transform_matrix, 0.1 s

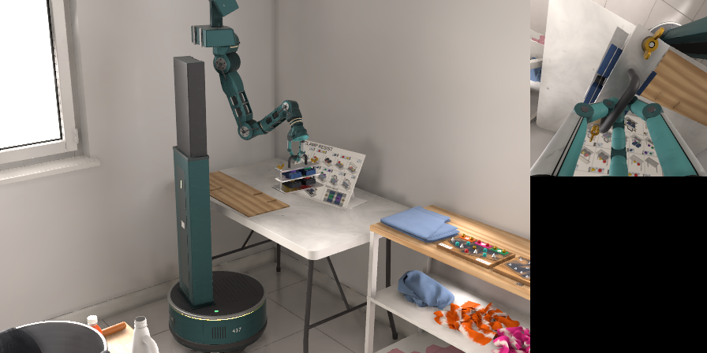R 291 -351 321, 0 1 -100, -11 99 2, 0, tips 0 -7 153, 5 3 152, -6 3 151. Base. Camera -1181 -3129 1288, 40 86 -32, 90 -43 0
matrix: -0.994 -0.111 -0.003 0.291 -0.111 0.994 0.015 -0.351 0.002 0.015 -1.000 0.321; gripper: 0.000; thumb: 0.000 -0.007 0.153; index: 0.005 0.003 0.152; middle: -0.006 0.003 0.151
base: 0.000 0.000 0.000

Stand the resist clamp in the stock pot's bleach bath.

matrix: -0.996 -0.094 0.001 0.296 -0.094 0.996 0.004 -0.381 -0.001 0.003 -1.000 0.378; gripper: 0.027; thumb: 0.000 0.018 0.136; index: -0.022 -0.013 0.129; middle: 0.021 -0.011 0.129
